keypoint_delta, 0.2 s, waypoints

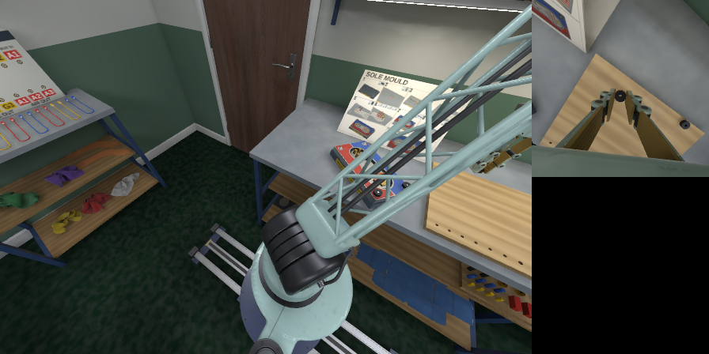R 832 499 459, 2 100 0, 99 -2 -11, 26. Base. Camera 595, 0 77 63, 100 0 0

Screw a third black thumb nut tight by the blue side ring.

R456496522520499494472501506 B500500500
